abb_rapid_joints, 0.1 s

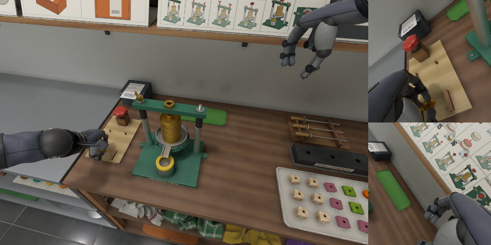R joints 112 54 -77 110 -90 85 -141, 501 -191 381, 0 0 -100, 94 34 0, 37, tips 15 21 125, 24 73 125, 6 72 125, -10 40 66, -21 39 60. L joints 94 80 -123 124 34 -48 74, 456 342 30, 0 0 -100, -100 -6 0, 5, tips 18 -32 107, 18 -60 108, 7 -44 66, -10 -41 59, -21 -40 54. Torso joints 640. Base. Camera 130 9 572, 68 8 -73, 11 -99 0
T_ROB_R: MoveAbsJ [112.1,54.2,-76.7,110.1,-89.7,85.2,-141.1], vmax, fine, tool0;
T_ROB_R: g_MoveTo 36.8;
T_ROB_R: Set_thumb [14.6,20.8,124.5];
T_ROB_R: Set_index [23.6,73.0,125.3];
T_ROB_R: Set_middle [6.2,72.2,125.5];
T_ROB_R: Set_ring [-9.6,39.9,65.8];
T_ROB_R: Set_little [-21.4,39.1,59.7];
T_ROB_L: MoveAbsJ [94.5,79.6,-123.1,124.4,34.0,-48.3,73.6], vmax, fine, tool0;
T_ROB_L: g_MoveTo 5.2;
T_ROB_L: Set_thumb [17.9,-31.8,106.8];
T_ROB_L: Set_index [18.4,-59.8,108.3];
T_ROB_L: Set_middle [6.6,-44.2,66.4];
T_ROB_L: Set_ring [-9.6,-41.0,59.0];
T_ROB_L: Set_little [-21.3,-40.3,53.6];
Set_torso [640.3];
Set_base [0.0,0.0,0.0];

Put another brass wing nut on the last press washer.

T_ROB_R: MoveAbsJ [112.1,54.2,-76.7,110.0,-89.7,85.1,-141.1], vmax, fine, tool0;
T_ROB_R: g_MoveTo 36.7;
T_ROB_R: Set_thumb [14.7,20.9,124.6];
T_ROB_R: Set_index [23.6,73.0,125.2];
T_ROB_R: Set_middle [6.2,72.1,125.5];
T_ROB_R: Set_ring [-9.7,39.8,65.8];
T_ROB_R: Set_little [-21.2,39.1,59.8];
T_ROB_L: MoveAbsJ [98.8,80.5,-119.4,129.2,41.7,-53.8,68.1], vmax, fine, tool0;
T_ROB_L: g_MoveTo 0.0;
T_ROB_L: Set_thumb [18.2,-33.9,105.5];
T_ROB_L: Set_index [19.1,-55.6,106.2];
T_ROB_L: Set_middle [6.6,-44.2,66.3];
T_ROB_L: Set_ring [-9.7,-41.2,58.9];
T_ROB_L: Set_little [-21.2,-39.7,54.0];
